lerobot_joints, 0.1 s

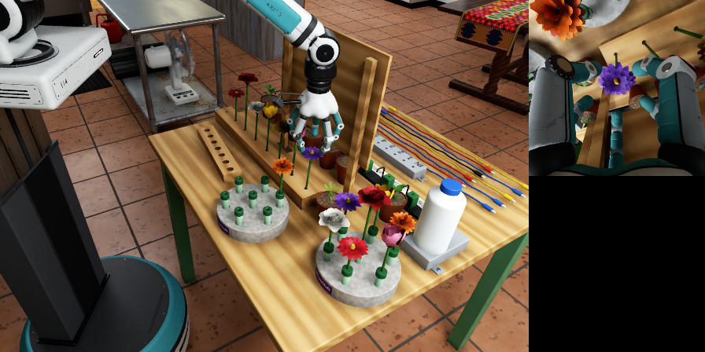R joints -6 62 66 0 52 -42, 731 77 1007, 0 0 -100, 67 74 0, 72, tips 0 -44 146, 42 -14 146, 26 36 146, -26 36 146, -42 -14 146. Torso joints 880. Base. Camera 669 -820 1578, -6 79 -61, 100 8 1
{"j1.pos": -6.5, "j2.pos": 61.9, "j3.pos": 66.1, "j4.pos": -0.1, "j5.pos": 51.8, "j6.pos": -41.6, "grip.pos": 45, "thumb_x.pos": 0.0, "thumb_y.pos": -43.9, "thumb_z.pos": 146.2, "index_x.pos": 41.9, "index_y.pos": -13.6, "index_z.pos": 146.4, "middle_x.pos": 25.5, "middle_y.pos": 35.7, "middle_z.pos": 146.3, "ring_x.pos": -25.8, "ring_y.pos": 35.6, "ring_z.pos": 146.3, "little_x.pos": -42.2, "little_y.pos": -13.6, "little_z.pos": 146.3, "t1.pos": 880.1, "forward.pos": 0.0, "left.pos": 0.0, "turn_left.pos": 0.0}

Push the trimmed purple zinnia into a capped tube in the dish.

{"j1.pos": -6.5, "j2.pos": 64.3, "j3.pos": 65.0, "j4.pos": -0.1, "j5.pos": 50.5, "j6.pos": -41.6, "grip.pos": 45, "thumb_x.pos": 0.0, "thumb_y.pos": -42.9, "thumb_z.pos": 146.2, "index_x.pos": 41.5, "index_y.pos": -14.1, "index_z.pos": 146.4, "middle_x.pos": 25.6, "middle_y.pos": 34.7, "middle_z.pos": 146.3, "ring_x.pos": -24.8, "ring_y.pos": 34.6, "ring_z.pos": 146.3, "little_x.pos": -41.2, "little_y.pos": -13.6, "little_z.pos": 146.3, "t1.pos": 880.0, "forward.pos": 0.0, "left.pos": 0.1, "turn_left.pos": 0.0}
